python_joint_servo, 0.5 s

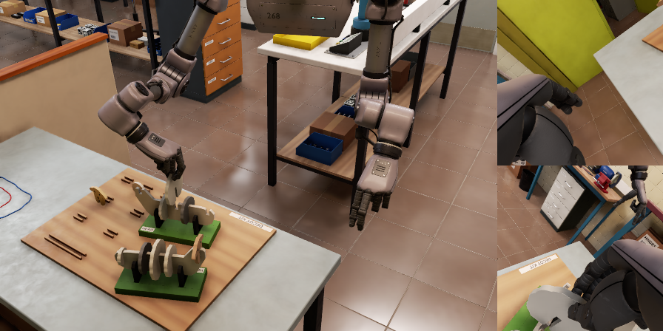R joints 5 28 108 73 -102 -72, 393 -281 220, -1 7 -100, -7 99 7, 2, tips 14 39 124, 21 58 125, 5 56 125, -12 43 56, -28 40 51. L joints -4 0 122 10 -79 -14, 445 240 231, 5 -1 -100, -96 26 -5, 96, tips 15 12 123, 26 -105 124, 5 -106 125, -11 -40 66, -27 -38 60. Torso joints 637. Base. Camera 1378 227 983, -79 -23 -56, -26 96 -3
right.servo_j([0.092, 0.492, 1.881, 1.266, -1.788, -1.261])
right.gripper.move(0.002)
right.move_thumb(0.014, 0.039, 0.124)
right.move_index(0.021, 0.058, 0.125)
right.move_middle(0.005, 0.056, 0.125)
right.move_ring(-0.012, 0.043, 0.056)
right.move_little(-0.028, 0.040, 0.051)
left.servo_j([-0.071, -0.003, 2.122, 0.167, -1.376, -0.238])
left.gripper.move(0.096)
left.move_thumb(0.015, 0.012, 0.123)
left.move_index(0.026, -0.105, 0.124)
left.move_middle(0.005, -0.106, 0.125)
left.move_ring(-0.011, -0.040, 0.066)
left.move_little(-0.027, -0.038, 0.060)
torso.move(0.637)
base.move(0.000, 0.000, 0.000)

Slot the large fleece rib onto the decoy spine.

right.servo_j([0.076, 0.476, 1.857, 1.241, -1.753, -1.302])
right.gripper.move(0.000)
right.move_thumb(0.020, 0.074, 0.105)
right.move_index(0.019, 0.038, 0.115)
right.move_middle(0.005, 0.038, 0.114)
right.move_little(-0.027, 0.039, 0.051)
left.move_ring(-0.011, -0.039, 0.067)
